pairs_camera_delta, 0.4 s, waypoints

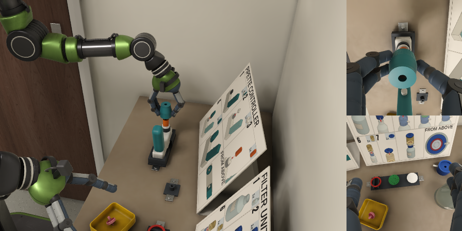R -153 197 702, 73 63 25, -25 59 -77, 126, tips 0 -75 146, 12 74 147, -12 74 147. L -23 -14 1180, -1 80 60, 95 19 -25, 32, tips 0 25 145, 12 -25 146, -12 -24 146. Base. Camera 828, 1 -80 -60

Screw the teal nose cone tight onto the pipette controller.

R: position x=+0 y=+0 z=+0 index index_x=+0 index_y=+0 index_z=+0 middle middle_x=+0 middle_y=+0 middle_z=+0 | L: position x=+0 y=+5 z=+3 rotation rx=+0.0 ry=+0.1 rz=+0.0 grip=-15 thumb thumb_x=+0 thumb_y=-8 thumb_z=-2 index index_x=+0 index_y=+7 index_z=-2 middle middle_x=+0 middle_y=+7 middle_z=-2
